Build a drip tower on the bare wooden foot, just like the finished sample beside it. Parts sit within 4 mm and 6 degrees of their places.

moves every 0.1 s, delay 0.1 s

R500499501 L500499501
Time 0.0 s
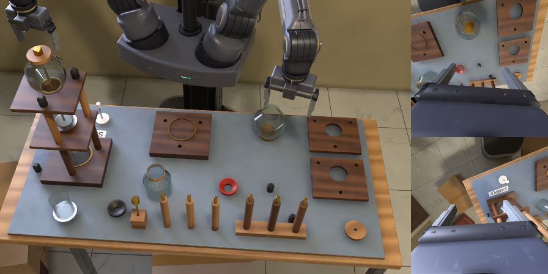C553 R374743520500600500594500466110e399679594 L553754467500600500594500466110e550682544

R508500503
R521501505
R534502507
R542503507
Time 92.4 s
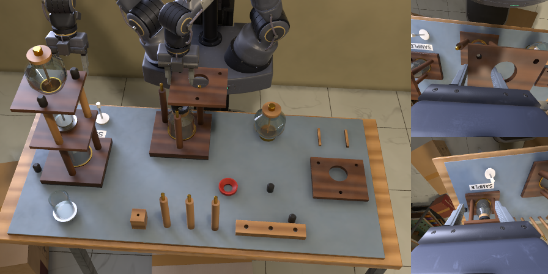C553 R395766512498596474600500493072e393704605 L474759495500600500600500493052e526679550

L470510503
L480510503
L488510502
L496508501
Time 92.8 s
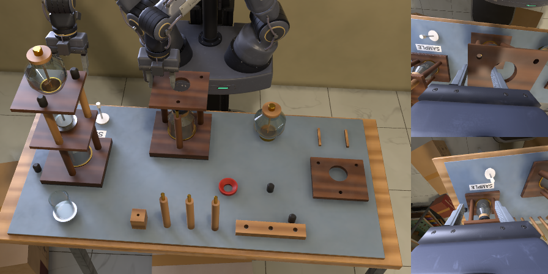C553 R395766512498596474600500493072e394704605 L464763496500600500600500493052e519681548

L500505500
L502502501
hold
hold
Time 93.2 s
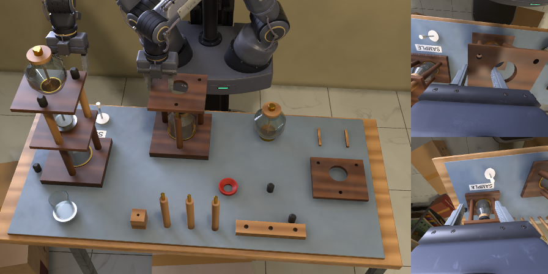C553 R395766512498596474600500493072e394704605 L463765496500600500600500493052e518682548

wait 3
L502499501
hold
hold
L502499500
hold
hold
L501502501
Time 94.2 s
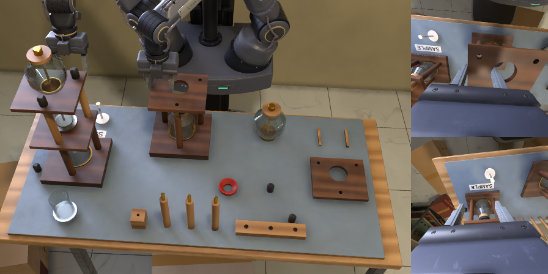C553 R395766512498596474600500493072e393704605 L464765496500600500600500493052e518682548

L500505500
L500508500
L501508500
L502507501
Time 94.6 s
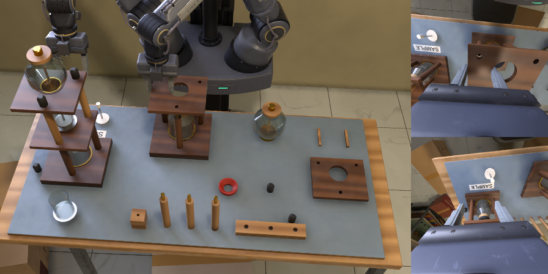C553 R395766512498596474600500493072e393704605 L463768496500600500600500493052e517682547

L501505501
L501505501
L501507501
L501509501
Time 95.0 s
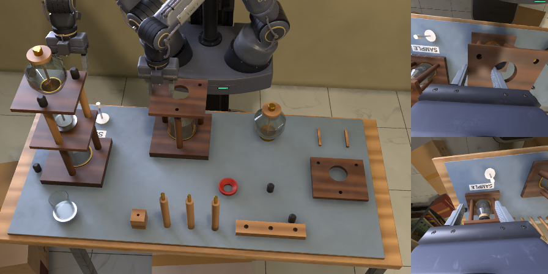C553 R395766512498596474600500493072e393704605 L464771496500600500600500493052e516683546

L501511501
L501511501
L501508501
L501504501
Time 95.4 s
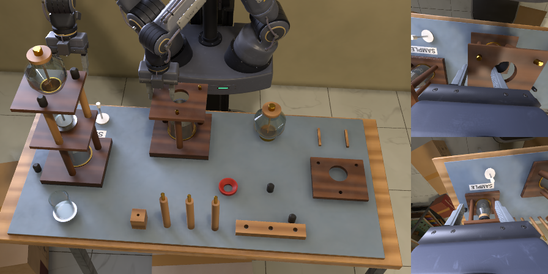C553 R395766512498596474600500493072e393704605 L463776496500600500600500493053e515684546

hold
L501500501500500500500
hold
R501499501500500500510 L501501501500500500515
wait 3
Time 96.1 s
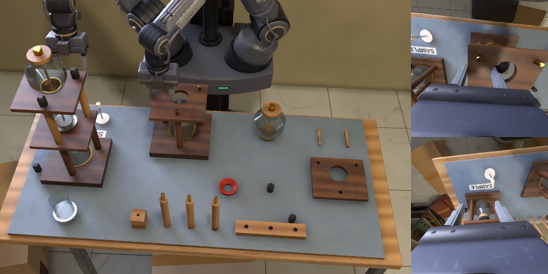C553 R395766512498596474600500493076e393704605 L463776496500600500600500493056e514684546

hold
hold
R503498499500501500500 L502496500
R513495492499504500500 L501484500
R526492484497507501500 L503472500e508495507
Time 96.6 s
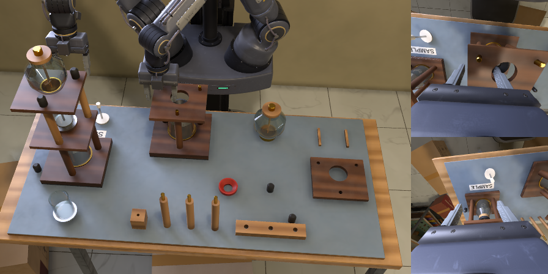C553 R396765511498596474600500491082e394703604 L464775496500600500600500493067e515684546

R538491477495511501500 L512466497e514492507
R545493473494514501500 L524466492e521490504
R548496470494515501500 L538474486
R547500467493515502500 L547483482
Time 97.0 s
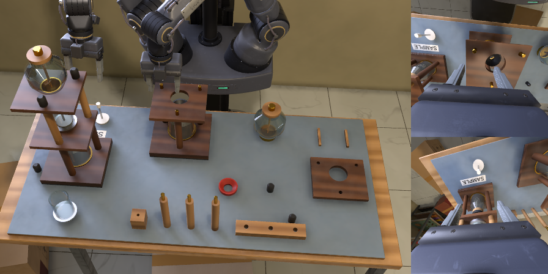C553 R411763501492595468597500475082e402691593 L470762493500600500600500492067e523680548

R542503463493515502500 L551491480
R537505458494515502500 L551494479
R529505453494515503500 L551498479
R521504449494514503500 L550500480
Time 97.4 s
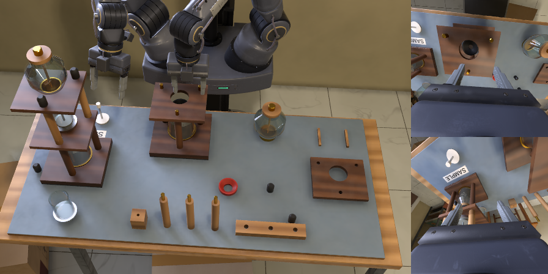C553 R426764488483592464590500457082e416681578 L488759486500600500600500493067e533677546

R513502445493514503500e561489445 L551503480
R507501444494515504500e558498446 L550504480
R502500443494515504500e552507446 L551506482
R497500444495514504500 L550507482
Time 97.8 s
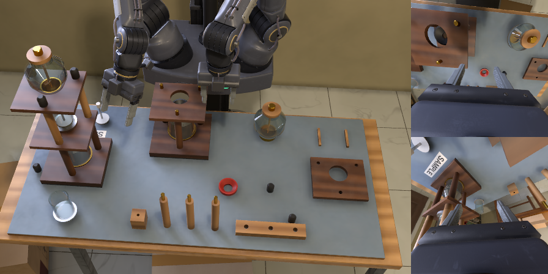C553 R433766463468587462578501437082e446677550 L511760477500600500600500492067e544677543

R491500445495514505500 L549508483
R487501445495515505500 L547508484e510502491
R483503447495515505500 L542507486e506502491
R478506449495515505500 L535506487
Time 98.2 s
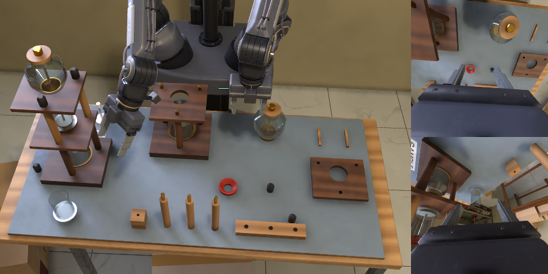C553 R430767439455582465562500422082e460687528 L531764469500600500600500492067e550677540

R471513456495515506500 L527505489
R465519464496515507500 L520503492
R463525480497515506500 L511501496
R464529494497515506500
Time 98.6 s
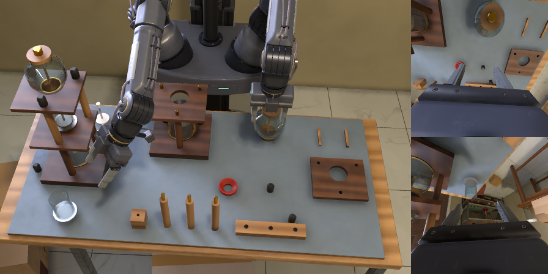C553 R419774422442576472544500410082e463703510 L542766465500600500600500492067e551678538

R471526506497513506500
R478522510498510505500
R485516507499506503500
R488511502
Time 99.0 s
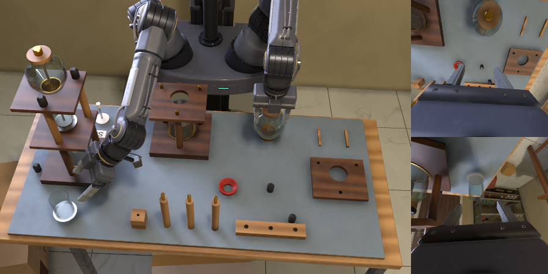C553 R408785423432571481528500404082e465711504 L543766465500600500600500492067e551678538

R493506500
hold
hold
hold
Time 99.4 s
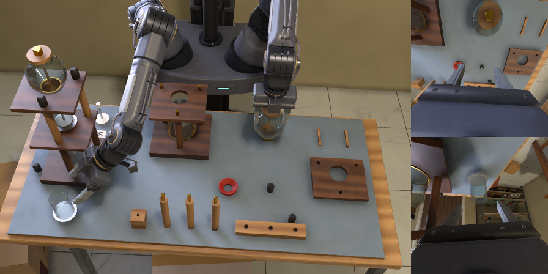C553 R405787423432571481527500404082e465712503 L542766465500600500600500493067e551678538

hold
hold
R499499501 L498500502
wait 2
L500499501
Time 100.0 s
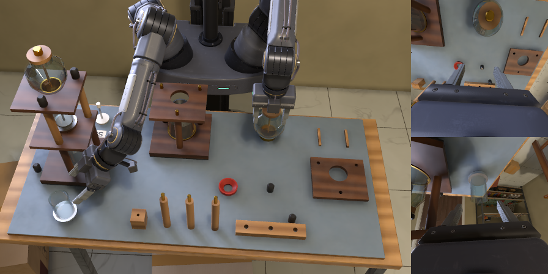C553 R405787423432571481527500404082e464712503 L542766465500600500600500492067e551678538

hold
R499500501
R492506500
R483514498
R478520496
R476522495
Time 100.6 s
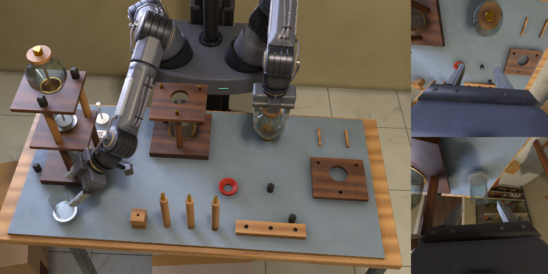C553 R399792422432571481527500404082e461716500 L542766465500600500600500493067e551678538

R479521496
R481519497
R486515497499499499500
R489510498
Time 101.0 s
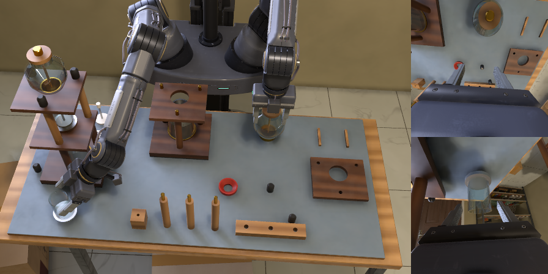C553 R392800420432571481527500404082e456722496 L542766465500600500600500493067e551678538

R494505499
hold
hold
hold
R500499501500500500460
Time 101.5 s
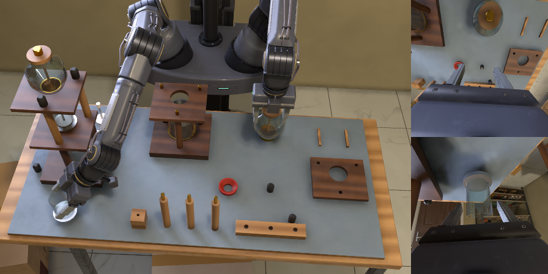C553 R390802419432571480527500404082e455723496 L542766465500600500600500493067e551678538

R500499501500500500460
R500499501500500500460
R500499502500500500460
R500499501500500500460
R500499501500500500490
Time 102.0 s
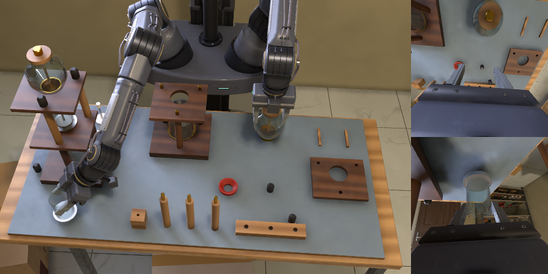C553 R390802420432571480528500404056e455723496 L542766465500600500600500493067e551678538

R501495501500500500490
R502487500500500500490
R509477497
R520471494
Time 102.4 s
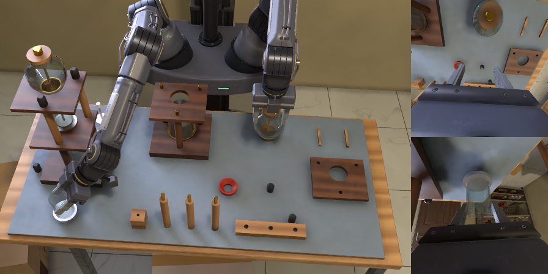C553 R391799419433571481527500404056e455721497 L542766465500600500600500493067e551678538

R532467491
R538464491500498501500
R539462493500495501500
R539460495499492500500
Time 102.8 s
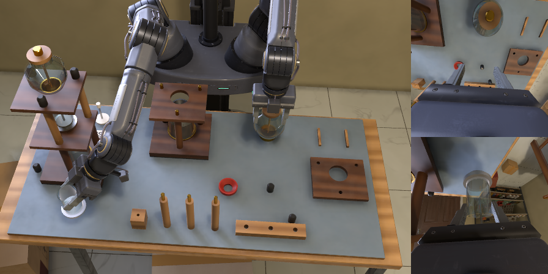C553 R404786416433571479529500404056e462715500 L542766465500600500600500493067e551678538

R539460499499489500500
R539460503500488500500
R538460506500488500500
R536460510500489500500
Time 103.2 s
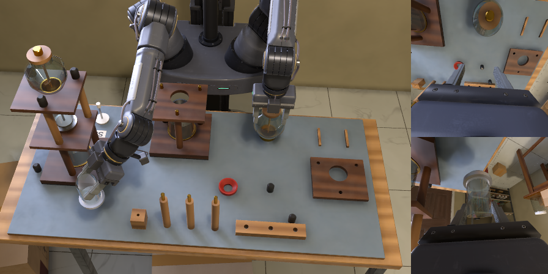C553 R418772415436571470542500409056e466707507 L542766465500600500600500492067e551678538

R535462515500489500500
R536462519500488500500
R534465523500488500500
R534466528500488500500
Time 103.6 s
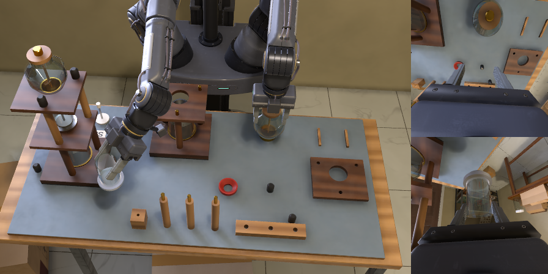C553 R435754422443571459558500419056e469691524 L542766465500600500600500493067e551678538

R532469533500489500500
R530473537500489500500
R529477540500489500500
R528482543500489500500
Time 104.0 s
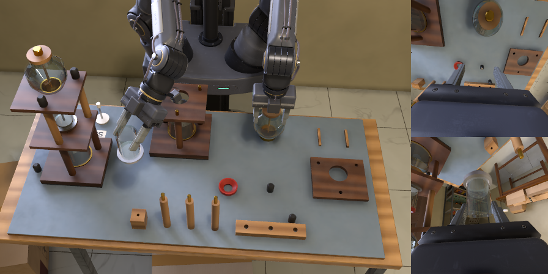C553 R448742435451571449571500430056e466681543 L542766465500600500600500493067e551678538

R527486546500488500500
R526491548500488500500
R524496550500488500500
R524500550500489500500
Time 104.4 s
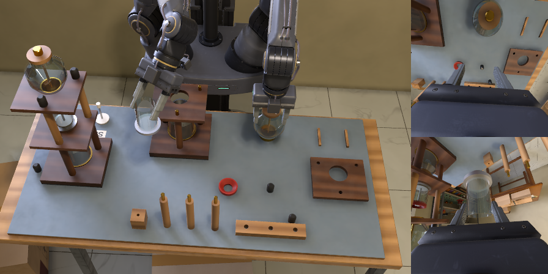C553 R459738454460571442582499443056e456675562 L542766465500600500600500493067e551678537

R522505550500489500500
R522509550500489500500
R520513548500489500500
R519515543501490500500
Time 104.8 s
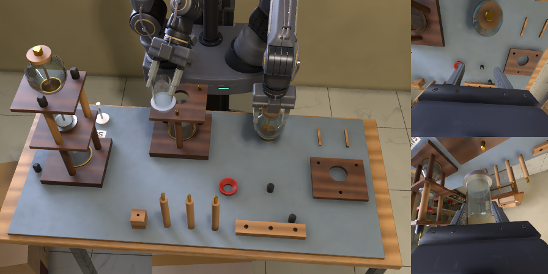C553 R468740474470570435591499458056e440674574 L542766465500600500600500493067e551678537

R517516537501490500500
R514516531500492500500
R510516524500493500500
R508514518500494500500
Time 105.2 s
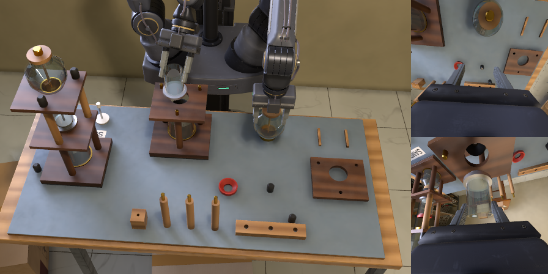C553 R474746488478571433595500469056e432675575 L542766465500600500600500493067e551678537

R505511511500495500500
R502509505
R500506502
R500502501
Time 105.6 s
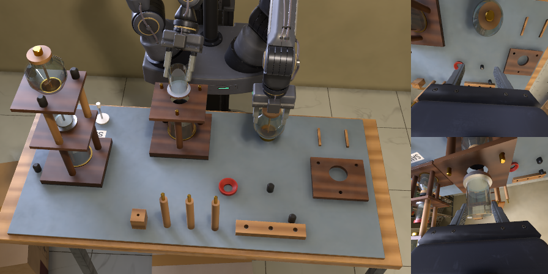C553 R476752492483571431597500476056e431676575 L542766465500600500600500493067e551678537

R500500501
hold
hold
hold
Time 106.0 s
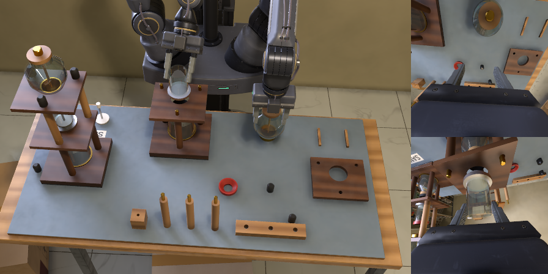C553 R476753492483571431597500476056e431676575 L542766465500600500600500493067e551678537

R500502501
R501505500
R500506500
R500504500
R500503501
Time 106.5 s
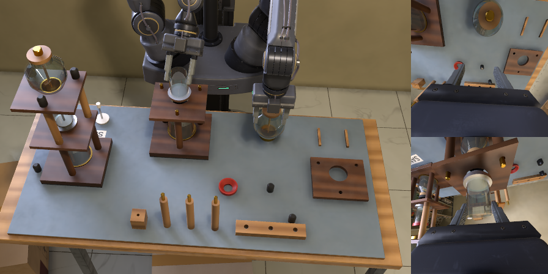C553 R476755492483571431597500476056e433675575 L542766465500600500600500493067e551678537

R500504501
R500505501
R500506501
R500504502
